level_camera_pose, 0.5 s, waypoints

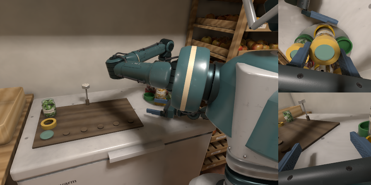R 95 459 761, -91 10 41, 41 0 91, 108. L 146 375 862, 1 100 0, -95 1 31, 59. Base. Camera 506, 2 45 89, 100 -5 0
R524615440409510541541500591108 L536594465501600500405501531059 B500500500

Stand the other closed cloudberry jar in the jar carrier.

L537601465501600500405501531050
